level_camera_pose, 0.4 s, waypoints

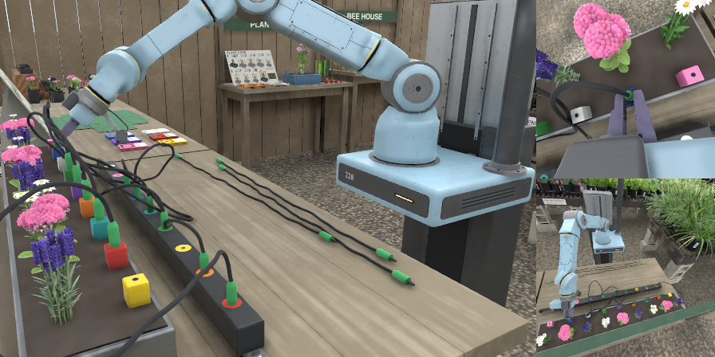R -436 218 965, -66 71 -25, -34 1 94, 10. Base. Camera 352, 0 30 95, 100 0 0
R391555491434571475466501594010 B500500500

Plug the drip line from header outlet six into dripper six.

R391554491433570475466501594024
